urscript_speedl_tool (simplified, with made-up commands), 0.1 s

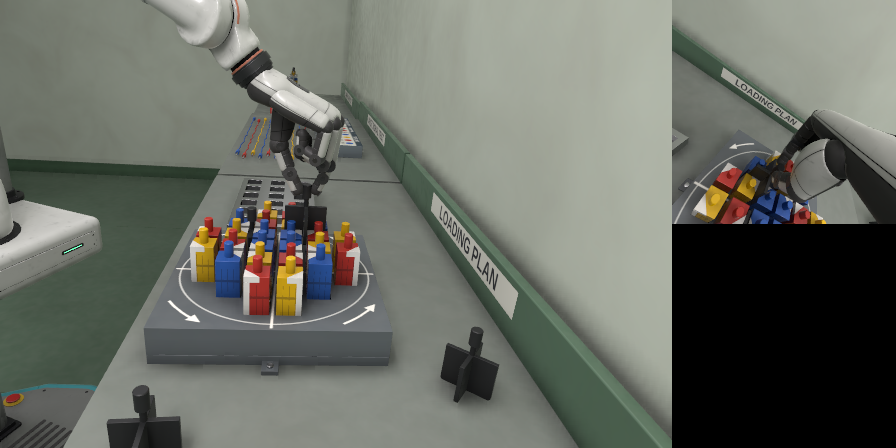R -30 239 761, 6 100 2, 100 -6 6, 3, tips 21 48 176, 23 81 178, 9 64 89, -14 61 79, -31 59 72. Camera 443, 3 37 93, 100 -7 0

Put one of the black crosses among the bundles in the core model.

speedl(in_tool([0.006, 0.002, 0.017, 0.00, 0.00, 0.00]), a=5)
rq_move(255)
set_thumb([0.000, 0.000, 0.000])
set_index([0.000, 0.000, 0.000])
set_middle([0.000, 0.000, 0.000])
set_ring([0.000, 0.000, 0.000])
set_little([0.000, 0.000, 0.000])
